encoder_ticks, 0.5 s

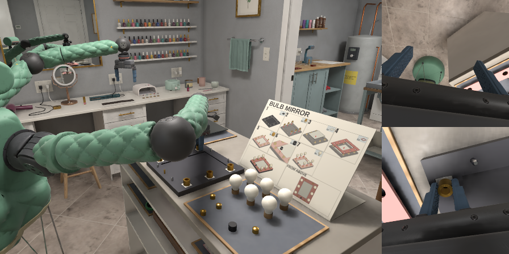R joints 30 108 -30 115 105 -84 53, 521 -674 34, 0 0 -100, -62 -78 0, 24. L joints 117 10 -100 63 -64 97 -127, 884 -82 249, 0 0 -100, 0 -100 0, 110. Torso joints 488. Base. Camera -561 -1033 552, 88 32 -35, 34 -94 -2
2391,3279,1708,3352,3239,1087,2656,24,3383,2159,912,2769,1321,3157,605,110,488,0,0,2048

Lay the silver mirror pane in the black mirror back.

2392,3280,1722,3349,3246,1072,2655,38,3384,2159,912,2770,1321,3157,605,110,489,0,0,2048
